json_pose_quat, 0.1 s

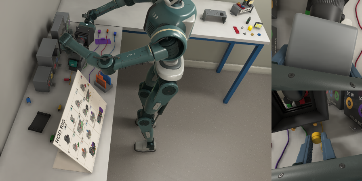R 556 -182 44, 17 94 -30, 98 -18 0, 19. L 562 25 102, -8 -45 -89, -99 17 0, 82. Base. Camera 244 1196 1226, -5 -63 -77, -99 -5 10
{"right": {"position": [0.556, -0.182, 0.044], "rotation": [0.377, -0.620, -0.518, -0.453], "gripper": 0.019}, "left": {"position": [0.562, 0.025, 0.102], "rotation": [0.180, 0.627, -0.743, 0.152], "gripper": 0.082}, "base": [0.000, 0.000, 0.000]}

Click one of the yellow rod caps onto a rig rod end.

{"right": {"position": [0.560, -0.161, 0.044], "rotation": [0.378, -0.620, -0.518, -0.453], "gripper": 0.001}, "left": {"position": [0.562, 0.025, 0.096], "rotation": [0.180, 0.627, -0.743, 0.151], "gripper": 0.069}}
